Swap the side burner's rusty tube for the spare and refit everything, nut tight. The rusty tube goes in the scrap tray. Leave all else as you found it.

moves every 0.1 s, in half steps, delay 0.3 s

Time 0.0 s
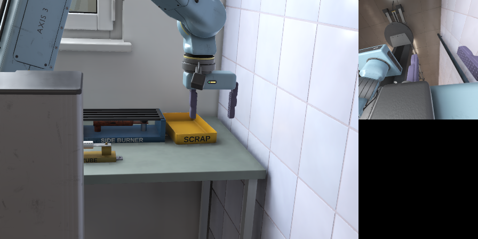C516 R513566486500600500598500519072e455477442

hold
B504500497
B516500488
B531500476
B543501466
B551502460
B554503457
B552505458
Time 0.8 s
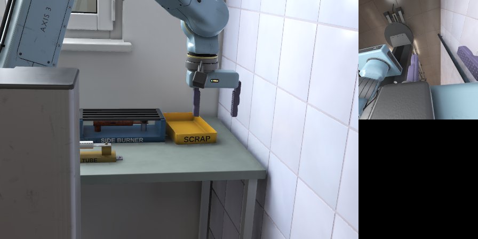C516 R515566491499600500599500514072e455477448

B544506464
B532505473
B512502485
hold
hold
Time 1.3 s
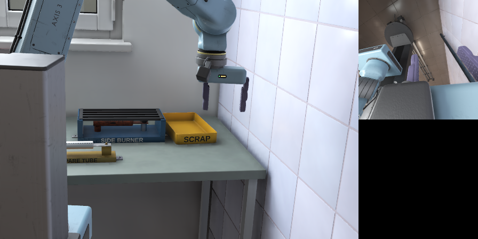C516 R521566507499600500600501498072e456477475

hold
hold
hold
hold
R491504516500492500476
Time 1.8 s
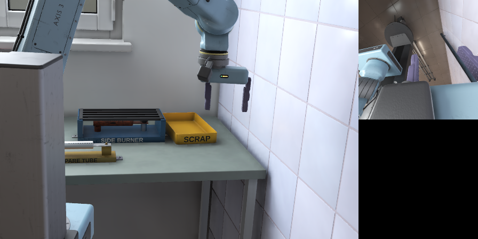C516 R522566505500600500600500497072e456477474

R480508537500484500500
R468512558500476500500
R459516575500470500500
R448520596500462500500
R440522610500454500500
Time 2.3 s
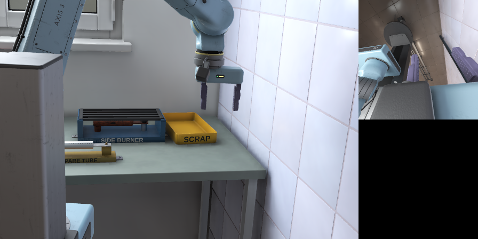C516 R519567511499600500600501505056e456478475

R439524612500452500500
R436524617500450500500
R436524617502450500500
R436526617502452500500
R438526616500452500500
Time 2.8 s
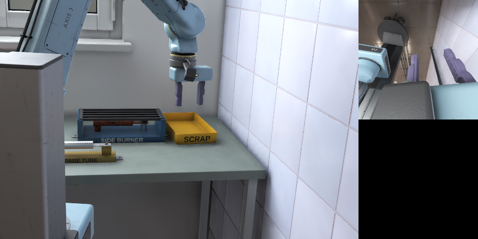C516 R503573538500600499590501544048e455480485

R436526619500452500500
R435524615502452500500
R435524615502450500500
R439524614500452500500
R438524616500452500500
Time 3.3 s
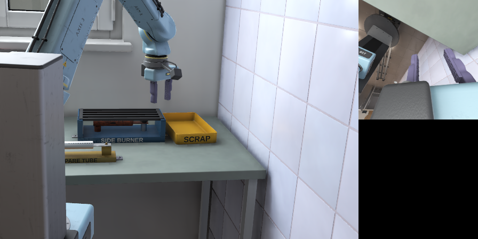C516 R485580571500600500559500580048e457488503

R436524617500452500500
R439524612502452500500
R442524609502454500500
R445524602500458500500
R458526589500468500500
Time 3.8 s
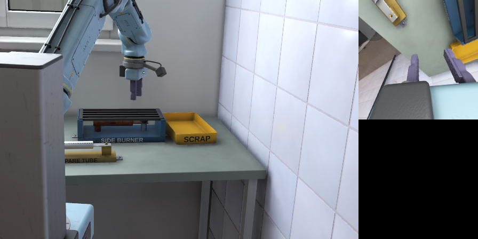C516 R467586602500600499516501599048e455504525

R476530575502478500500
R487530562502486500500
R496528546500494500500
R500522529500498500500
R503510514
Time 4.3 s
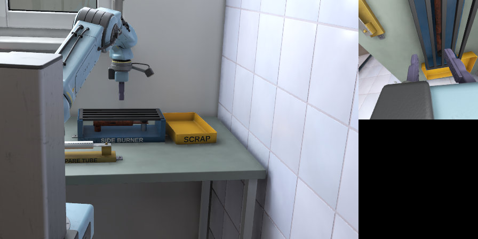C516 R456594627500600500485500599048e450529545

R501502506
R500502502
hold
R500500500
hold
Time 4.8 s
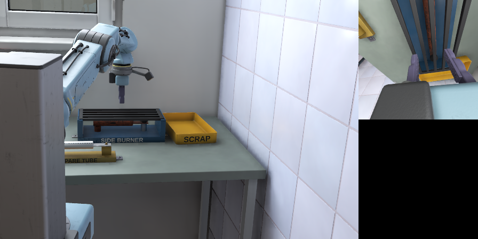C516 R456598633500600500483500599048e448543551

hold
R500514500500498500500
R500530500
R502546502500498500500
R502552502
R500544500500498500500
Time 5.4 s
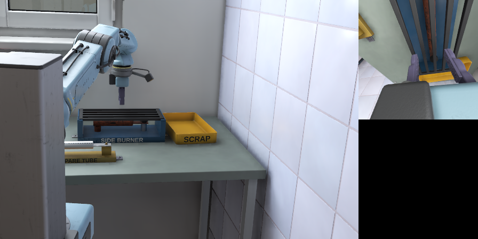C516 R456600633500600500482500598048e448543551

R500530500
R500516500
hold
R500502500
hold
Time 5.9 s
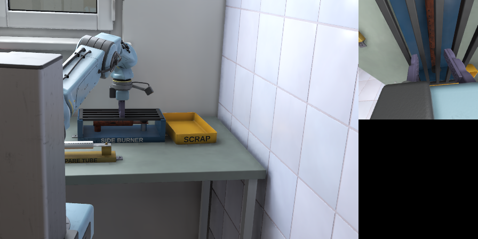C516 R456611633500600500481500598048e449547552

hold
hold
R499500504500500500481
R497502507
R497504505
hold
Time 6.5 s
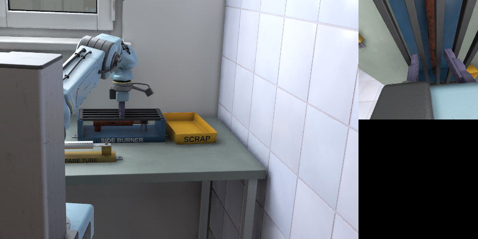C516 R456611633500600500481500598048e449547552

hold
R498498502
R500488502
R500474500
R500454500
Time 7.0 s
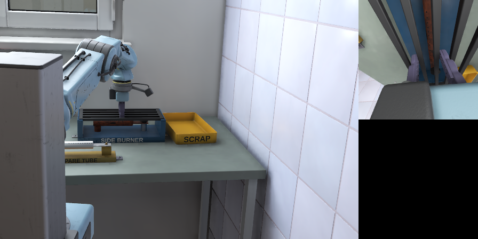C516 R456611634500600500481500598039e448549553

R505446497
R524454480
R542472460
R555482445502502502500
R561492435
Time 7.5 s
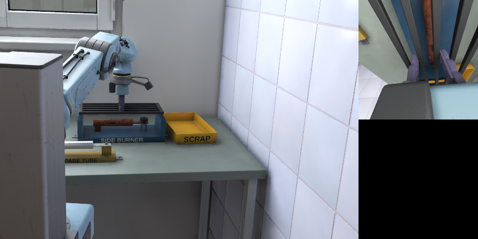C516 R456605633500600499481501598039e448547553

R570496429
R572496427
R574496426
R572496427
R572496427
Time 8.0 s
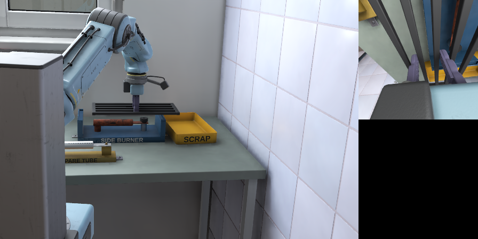C516 R473602616500600499481501598039e462523538

R572496427
R572498429
R570502429
R563516435
R551538446
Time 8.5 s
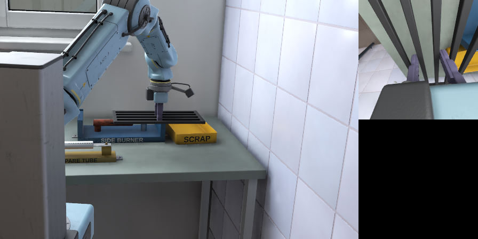C516 R491603598500600500481500598039e472514528

R535558464
R518570482
R505572495
R500566500
R498550500
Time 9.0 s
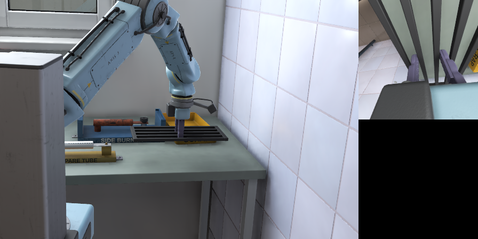C516 R507612582500600500482500598039e482513520

R500532500
R500518500
R500510500
R498506500
hold
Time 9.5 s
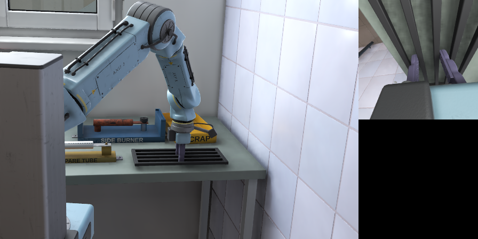C516 R508630581500600499482501598039e486523525

hold
R500502500500500500510
R500500498500500500509
R499498496
R501496496
R502486498
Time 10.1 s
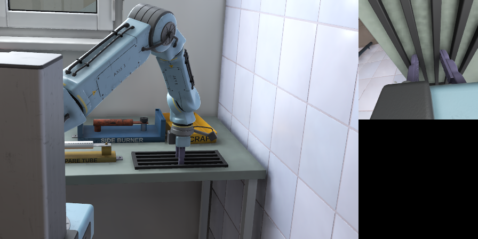C516 R508631581500600500482500598040e486524525

R498470500500502502500
R489450515505518505500
R480436531510538508503
R471424545513554511503
R465420553513564513503
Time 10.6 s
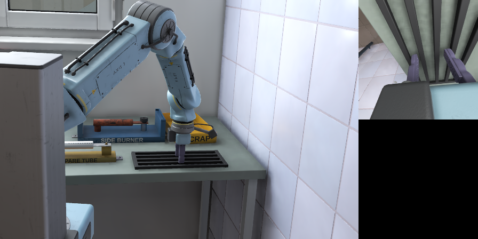C516 R508627581500600500482500598048e486521524

R462430560515566513500
R461446564515566513500
R456462569516566515500
R454478572516564515500
R451494576517566513500
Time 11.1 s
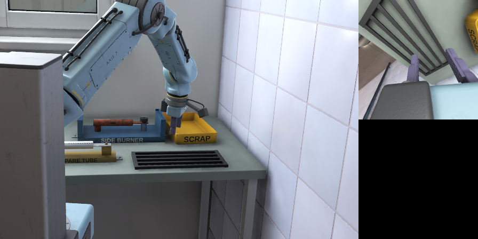C516 R499608593493599514533489594051e478513522

R448506581517568513500
R449512583515566513500
R449516583516566515500
R449516583518566515500
R450516581517566513500
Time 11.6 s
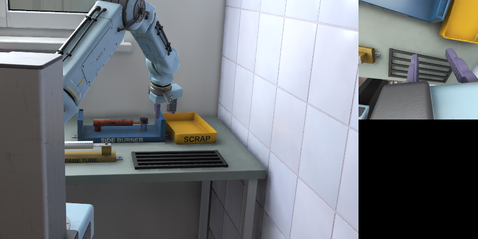C516 R485603616496594535587486547051e463515533

R451516576515562513500
R458514567513556511500
R472508547510540508500
R480506529507524505500
R492502512502512502500
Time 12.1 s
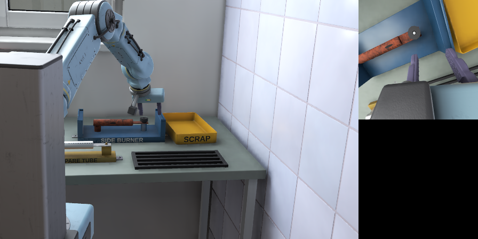C516 R472607636508588546600495492051e446525543

R497502505500506502500
R498500502
hold
R500500500
hold
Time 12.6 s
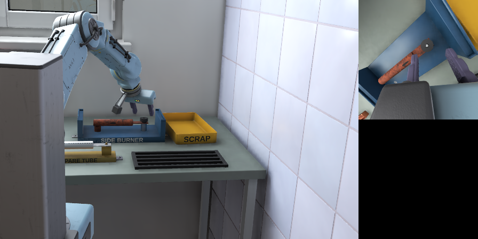C516 R468609643514587548595501470051e437532548

hold
R504506507500500500486
R508512517
R511524520
R509530521
R507530513
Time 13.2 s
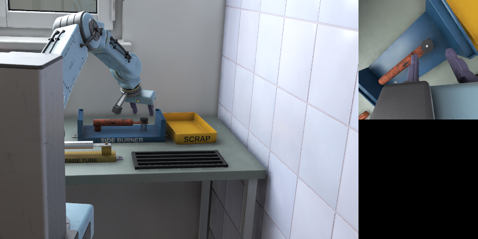C516 R468609644514587548595501470051e438532548

R503522505502500498477
R506510499
R507504496500498500500
R502504498498490502500
R499504496498478500500
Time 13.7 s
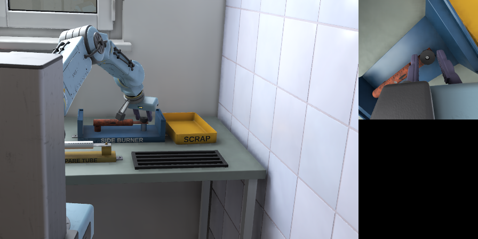C516 R470616648515586548595500470031e440541552

R499506494498458500500
R498506492498440500500e571496486
R500506492498432500500
R500504492500436500510
R503504495500460500506
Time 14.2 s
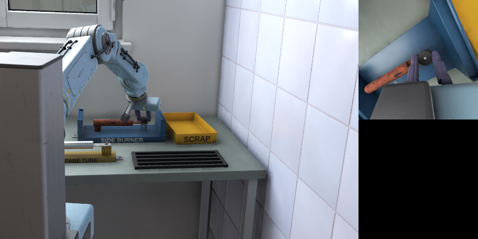C516 R471616647503586550600500494026e451539549

R506504499
R510502488
R511502475
R503500475
R489500488
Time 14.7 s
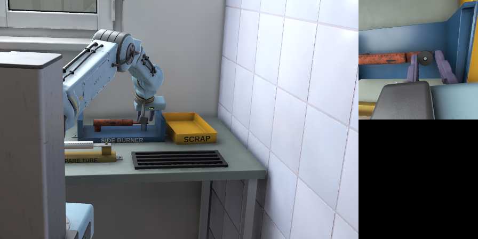C516 R470616646485586548595500531032e461541548

R479500509
R481498525
R481500535
R486500536
R501500524
